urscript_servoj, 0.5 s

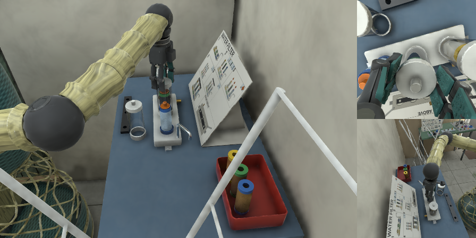R joints 106 12 92 87 -74 -96 -82, 716 158 185, -1 0 -100, 37 93 0, 56. Torso joints 443. Camera 870 -714 721, -9 77 -63, 100 9 -3
servoj([1.8544, 0.2149, 1.6028, 1.5146, -1.2912, -1.6732, -1.4398])
rq_move(127)
set_torso([0.443])

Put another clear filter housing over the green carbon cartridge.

servoj([1.9228, 0.2195, 1.5129, 1.5160, -1.2227, -1.6033, -0.4231])
rq_move(158)
set_torso([0.442])
